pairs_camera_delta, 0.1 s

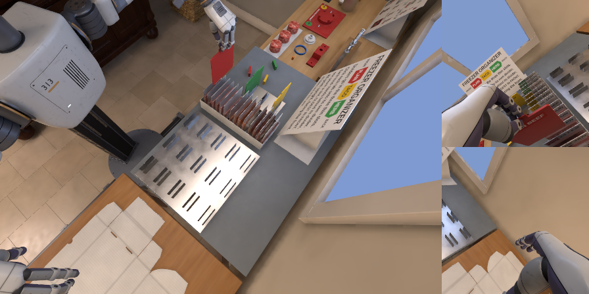R -335 223 385, -1 35 94, 93 35 -12, 96, tips 15 -12 123, 21 106 124, 4 106 125, -13 107 122, -28 104 102. L 7 -367 737, 7 40 91, -77 -56 30, 0, tips 15 -40 123, 23 -52 126, 7 -52 124, -10 -43 56, -22 -41 51. Base. Camera 906, 1 -35 -94

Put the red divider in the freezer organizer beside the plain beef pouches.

R: position x=+0 y=+0 z=+0 rotation rx=-0.1 ry=+0.0 rz=+0.0 | L: position x=-48 y=-1 z=+6 rotation rx=-0.1 ry=-0.5 rz=+0.4 thumb thumb_x=+6 thumb_y=-40 thumb_z=-25 index index_x=-6 index_y=+24 index_z=-13 middle middle_x=-3 middle_y=+20 middle_z=-13 ring ring_x=+0 ring_y=+0 ring_z=+0 little little_x=+0 little_y=+0 little_z=+0
